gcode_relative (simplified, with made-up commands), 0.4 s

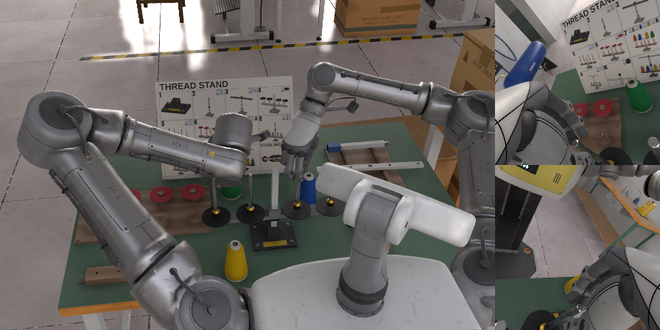R 557 -27 226, 0 1 -100, -75 66 1, 17, tips 16 34 134, 26 67 135, 7 67 136, -11 43 72. L 556 185 227, 0 0 -100, -86 -51 0, 17, tips 16 -34 134, 25 -67 135, 7 -67 135, -11 -44 71. Base. Camera -358 210 1028, 76 -9 -64, -12 -99 -1

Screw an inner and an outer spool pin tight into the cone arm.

T1 G91 G1 X0.6 Y1.0 Z-0.1 A0.2 B-0.1 C28.9 S17.0
T2 G91 G1 X0.7 Y-0.5 Z0.9 A-0.2 B-0.5 C28.8 S16.8
